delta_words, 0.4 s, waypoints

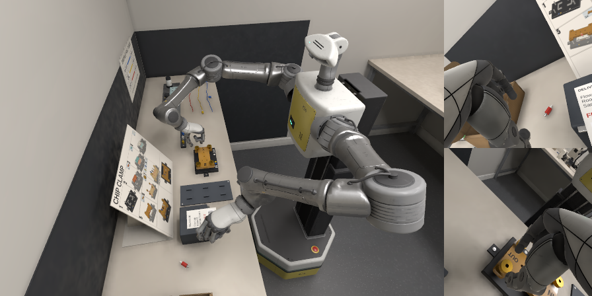R -148 808 928, 0 100 0, 93 0 36, 20, tips 14 25 134, 17 77 135, 7 46 80, -11 44 71. L -51 749 396, -30 94 -16, 83 34 45, 34, tips 14 -16 125, 16 -86 127, 7 -47 80, -11 -43 71. Base. Camera 891, -2 67 74, 100 2 0

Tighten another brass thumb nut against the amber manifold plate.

R right 13 up 1 away 1 ccw 37 close 1t500500500i500499500m500500500r500500500 L right 0 tipaway 0 open 1t500501500i500500500m500500500r500500500
